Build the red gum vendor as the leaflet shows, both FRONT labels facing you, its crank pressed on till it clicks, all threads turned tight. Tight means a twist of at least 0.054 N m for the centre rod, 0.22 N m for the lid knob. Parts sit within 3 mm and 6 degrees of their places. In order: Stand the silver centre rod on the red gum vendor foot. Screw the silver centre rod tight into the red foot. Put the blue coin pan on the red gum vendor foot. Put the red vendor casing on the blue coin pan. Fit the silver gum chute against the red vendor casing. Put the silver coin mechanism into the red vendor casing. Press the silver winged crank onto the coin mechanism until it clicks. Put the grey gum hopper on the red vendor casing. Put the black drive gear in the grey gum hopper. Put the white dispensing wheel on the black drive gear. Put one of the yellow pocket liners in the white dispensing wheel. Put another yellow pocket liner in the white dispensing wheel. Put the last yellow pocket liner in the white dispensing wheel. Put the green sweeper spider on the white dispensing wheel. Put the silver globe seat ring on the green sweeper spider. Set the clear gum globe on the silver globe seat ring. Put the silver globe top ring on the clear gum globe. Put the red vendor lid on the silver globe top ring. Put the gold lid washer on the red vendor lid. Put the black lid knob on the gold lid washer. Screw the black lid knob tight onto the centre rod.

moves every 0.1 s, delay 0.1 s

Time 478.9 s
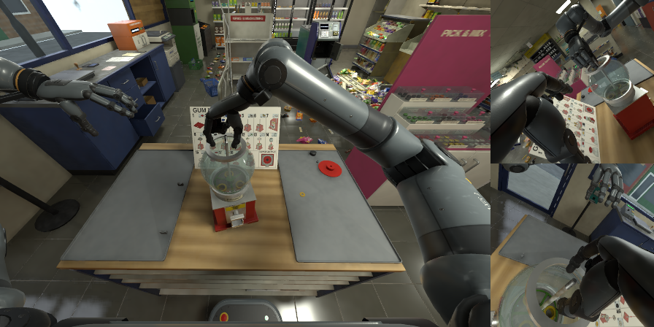C546 R486568339494599489403496522025t517517623i526575625m506544575r487540567e586558305 L411558348540591509410540483096t517518619i530389622m506388622r482388618e383572270 E500546

hold
Rt500511499i499489498m500500498r500500498
Rt500501500i500498500m500500501r500500499
Rt500499500i500501500m500500501r500500501
R500497500t500497501m500500501r500500501
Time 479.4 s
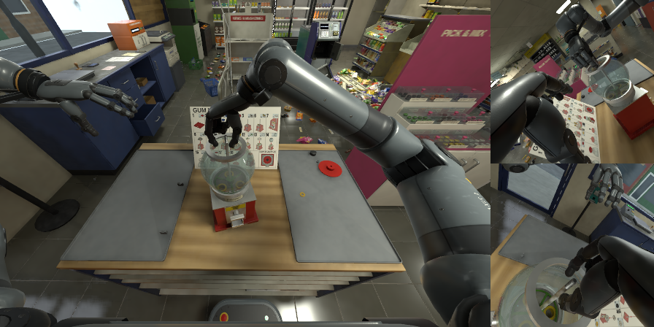C546 R486568339494599489403496522016t517523623i525568624m506544575r487540566e586558305 L411558348540591509410541483096t517518619i530390622m506388622r482388618e383572270 E500546

R500493500t500499500
R500486500
R501481500
R505477499e501485501
R510474498
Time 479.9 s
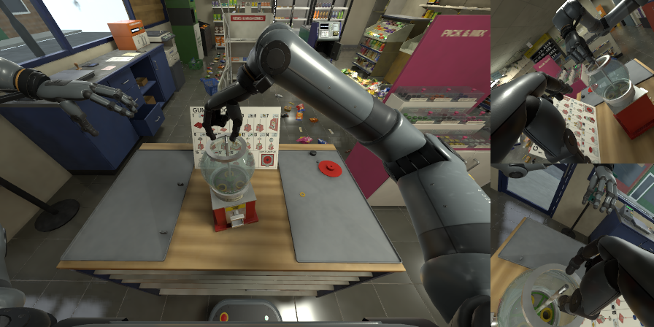C546 R486562339494599489403496522020t517521623i526571625m506544575r487540567e585556306 L411558348540591509410541482096t517518619i530390622m506388622r482388618e383572270 E500546

R520475496
R530480494
R534485494
R533489494
R524493496
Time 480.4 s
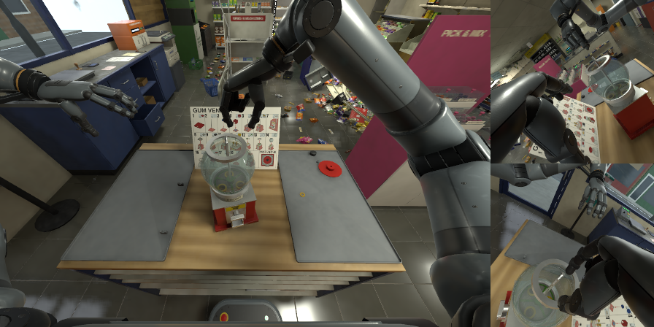C546 R500551336493599490403496522020t517521623i526572625m506544575r487540567e593551302 L411559348540591509410541483096t517518619i530389622m506388622r482388618e383572270 E500546

R514496498
R506498499
hold
hold
Li500499499
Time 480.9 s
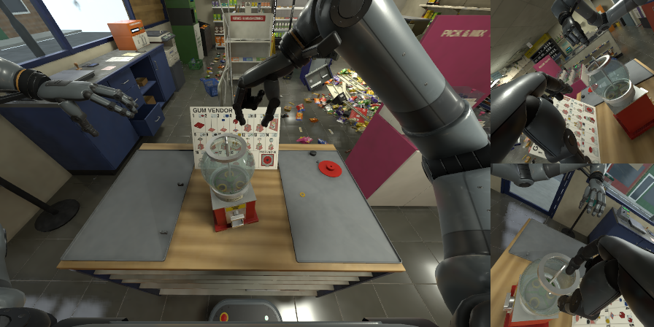C546 R506549335493599490403496522020t517521623i526572625m506544575r487540567e598551299 L411559348540591508410541482096t517518619i530389621m506388622r482388618e383572270 E500546

hold
Rt500496501i501505501
Rt500486502i502516502 Li500496498
Rt500475501i503527501
Rt500473498i502526498
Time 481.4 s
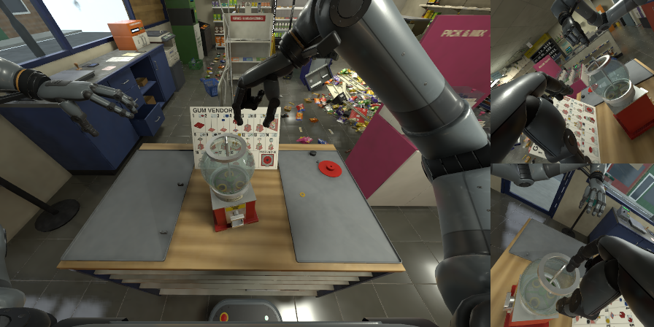C546 R506549335494599489403496522033t517513625i527582627m506544575r487540567e597551299 L411559348540591509410541482096t517518619i529392622m506388622r482388618e383572270 E500546

Rt500479496i502518496
Rt500488497
hold
hold
hold
R503503503499501500500
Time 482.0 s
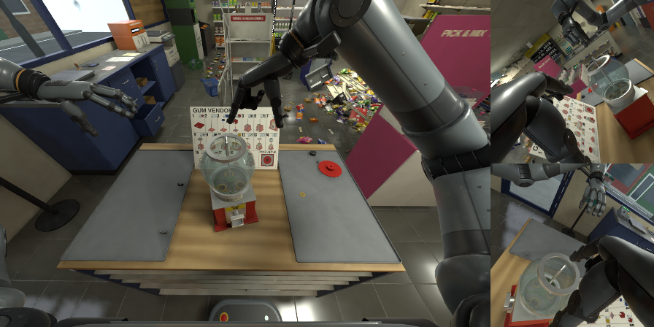C546 R505549335494599489403496522069t517487622i529601625m506544575r487540567e597551299 L411559348540591509410540482096t517518619i529391622m506388622r482388618e383572270 E500546

R508507508499504501500t500503501i500499500
R514512515499507503500t500508502i499494500
R520516520498509504500t500511502i499491500
R526522526497512505500t500511501i499492499
R530526531497515506500t500510498i499492494
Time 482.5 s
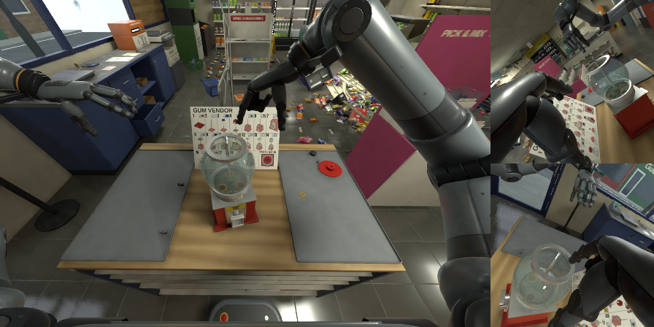C546 R511554341489599488405493532059t517494624i528594626m506544575r487540567e601555296 L411559348540591509410541483096t517518619i529391622m506388622r482388618e383572270 E500546

R531528531497515505500t500510493i499490489
R531528529497514504500t500511487i499489484
R532529528498514503500t501512489i500495496
R533529527498514502500t500512498i499492500m500500498r500500498
R535530526498514501500t500501497i500499497m500500499r500500501e511506485
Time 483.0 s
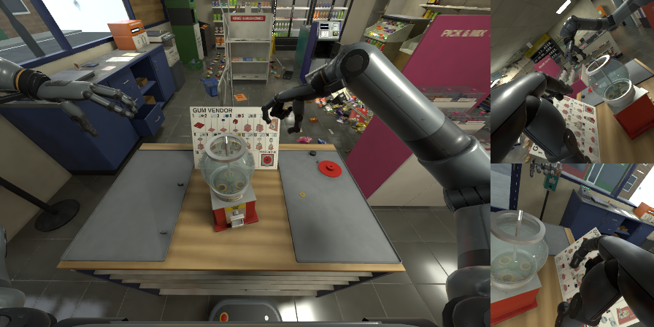C546 R528569358477596487418488557033t517512613i527579612m506544575r487540567e609563287 L411559348540591509410541482096t517518619i529391622m506388622r482388618e383572270 E500546

R535531524499514501500t500501500i500497498r500500499
R535531523499514501500t501509497i500492496m500500498r500500498
R535531521499513500500t500499496i500502498m500500501r500500501
R537532521499513499500t500502499i500498498m500500499r500500499
R537532519499513498500t500494497i501507499m500500502r500500502
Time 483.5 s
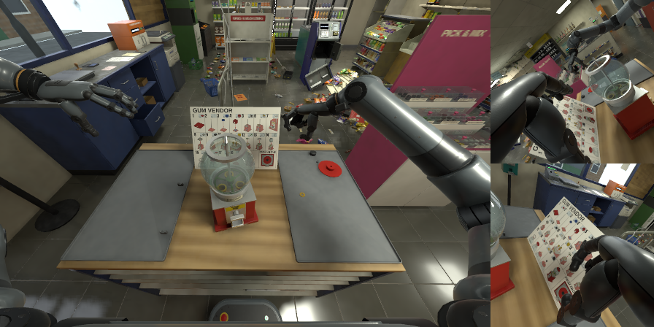C546 R547586371471595491437488576020t518521611i526571610m506544573r487540565e613567280 L411559348540591509410541482096t517518619i529391622m506388622r482388618e383572270 E500546

R537532518499513498500
R538532516499513498500
R538532514499512497500
R539532514499512496500
R539532513499511496500
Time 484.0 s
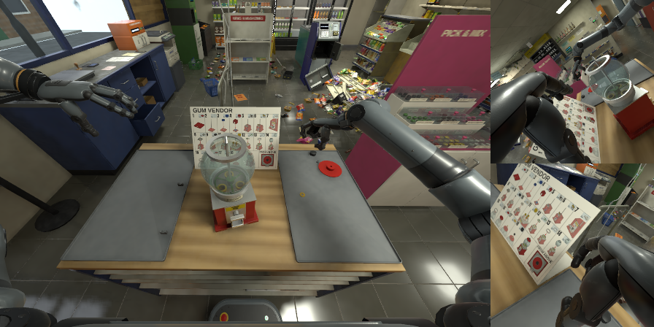C546 R568604381473596495456493590029t518515608i527578609m506544575r487540567e615571277 L411559348540591509410541482096t517518619i529391622m506388622r482388618e383572270 E500546

R538532511499511496500e500503498
R538531509499511495500
R539530508499510494500
R539531506499510494500
R538530505499510494500
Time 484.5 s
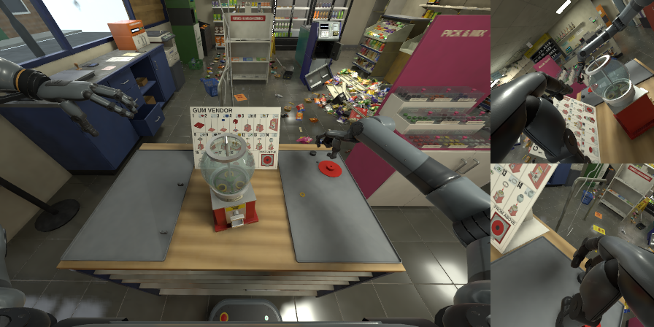C546 R590622387480598497475498597030t518515608i527578609m506544575r487540567e614573276 L411559348540591509410540482096t517518619i529390622m506388622r482388618e383572270 E500546

R534527504499508494500
R527522503500506495500
R519515502500505497500
R513509501500503498500
R506503501500501498500
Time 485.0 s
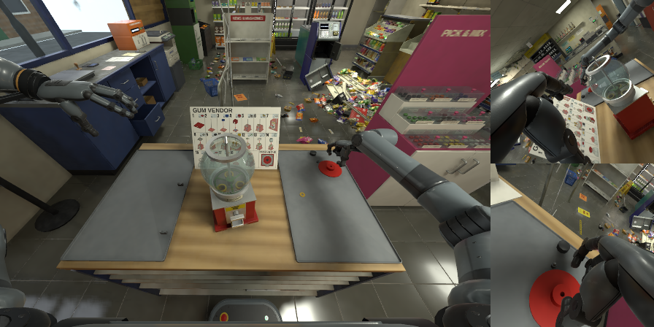C546 R608636389488599497490502599030t518515608i527578609m506544575r487540567e611576278 L411559348540591509410540482096t517518619i529390622m506388622r482388618e383572270 E500546

R501501500
hold
hold
R500505500
R500513501
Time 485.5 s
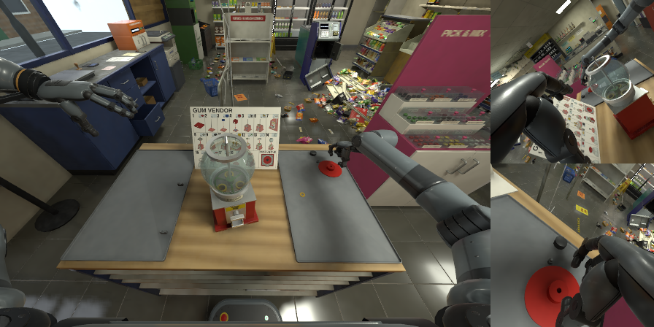C546 R609637389490599497490502600030t518515608i527578609m506544575r487540567e611577278 L411559348540591509410540482096t517518619i529390622m506388622r482388618e383572270 E500546

R500522501
R500527501
R500526501
R499520500
R499512500
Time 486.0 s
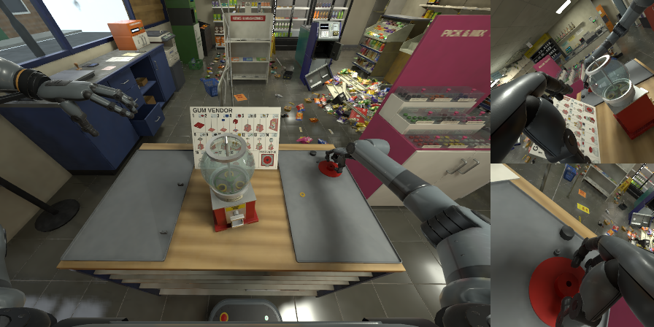C546 R609648390490599497490502600030t518515608i527578609m506544575r487540567e607581281 L411559348540591509410540482096t517518619i529390622m506388622r482388618e383572270 E500546

R500507499
hold
hold
hold
Rt500503500i500497500
Rt499505500i499495500
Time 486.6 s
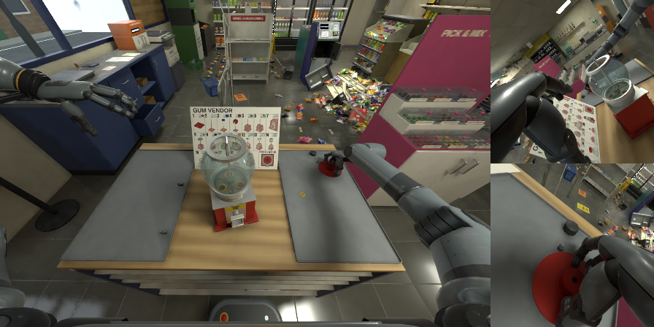C546 R609652390490599497490502600030t518515608i527578609m506544575r487540567e606583281 L411559348540591509410541483096t517518619i529390622m506388622r482388618e383572270 E500546

hold
Rt500504500i500495500
Rt500503500i499495500
Ri499495500
Rt500502500i500500501
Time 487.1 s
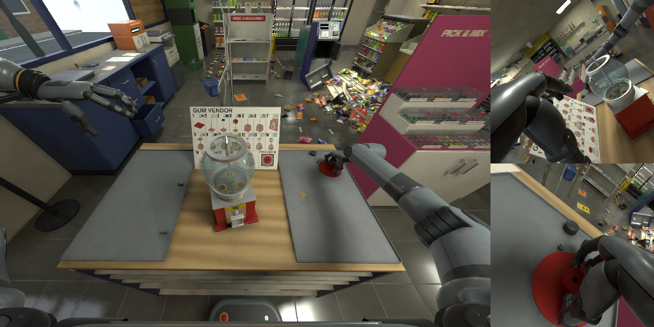C546 R609652390490599497491502600020t517521608i526571609m506544575r487540567e606583281 L411559348540591509410541482096t517518619i530390622m506388622r482388618e383572270 E500546

Rt500499500i500499500
Rt501502499i500496499m500500498r500500498
Rt501506498i500492497m500500497r500500497
Rt501508498i499491497
Rt500509498i499490497m500500497r500500497
Rt501509498m500500497r500500497
Rt501506499i500493498m500500497r500500497
Rt501503499i500495498m500500497r500500497
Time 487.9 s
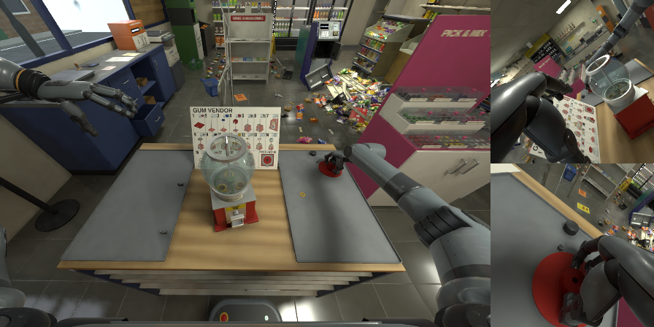C546 R609652390490599497491502600018t517522608i526569609m506544570r487540562e605583281 L411559348540591509410541483096t517518619i530389622m506388622r482388618e383572270 E500546

Rm500500497r500500497 Li500498499
R501497500m500500497
R501493500m500500497r500501498
R500485500
R500478500
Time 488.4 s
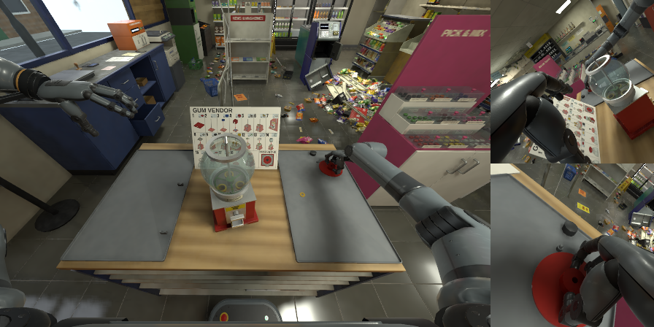C546 R609650390490599497491502600018t517522608i526570609m506544566r487541558e606582281 L411559348540591508410540482096t517518619i530390622m506388622r482388618e383572270 E500546

R500478500m500501499r500501499
R499483500t500504499e507491498
R500491500t500505499i499493498m500501499r500501499
R500497500t501506498
Rt501507498i499492497
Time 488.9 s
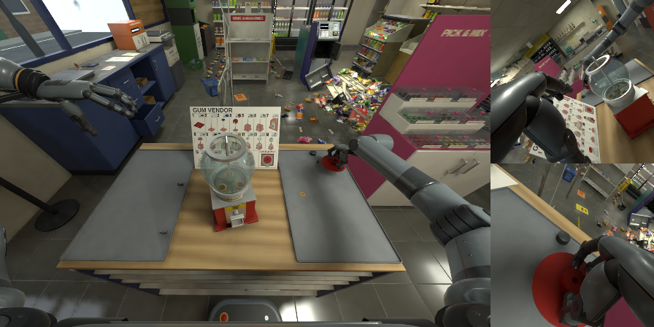C546 R609642390490599497491502600019t517522608i526569609m506545564r487542557e609578280 L411558348540591508410541482096t517518619i530390622m506388622r482388618e383572270 E500546

Rt501508498i499491496
Ri499490496
R496496499500499501500t501510498i499489496
R491491499500498502500
R484484499501496502500
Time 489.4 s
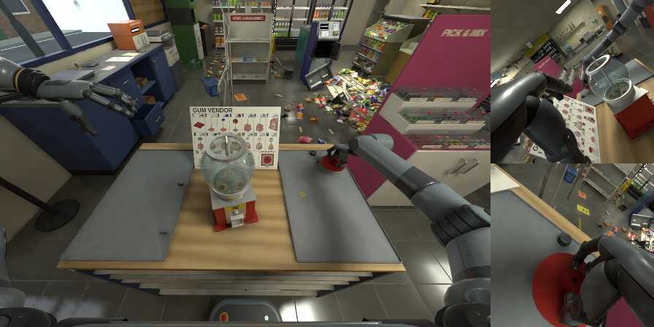C546 R608641390489599497489502599018t516522608i526569610m506545564r486542557e610578279 L411558348540591508410540482096t517518619i530389622m506388622r482388618e383572270 E500546

R476478498501494503500
R468472497501492504500
R463467497501490505500
R462466495500489504500
R461465494500488504500
